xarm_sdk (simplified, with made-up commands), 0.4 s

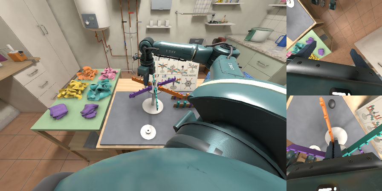R 426 -380 196, -1 0 -100, 31 -95 0, 4. L 387 228 506, 0 0 -100, 0 100 0, 110. Base. Head -42 44. Camera 90 -55 544, 54 -48 -69, -67 -74 0
right.set_servo_cartesian([425.8, -380.3, 196.1, -180.0, 0.4, 17.8])
right.set_gripper_position(29)
left.set_servo_cartesian([386.8, 228.3, 506.3, -180.0, 0.0, -180.0])
left.set_gripper_position(850)
base.move(0.0, 0.0, 0.0)
head.move(-41.9, 44.0)

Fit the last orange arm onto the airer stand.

right.set_servo_cartesian([425.8, -380.3, 196.1, -180.0, 0.3, 17.8])
right.set_gripper_position(114)
base.move(0.1, 0.2, 0.0)
head.move(-41.8, 43.9)
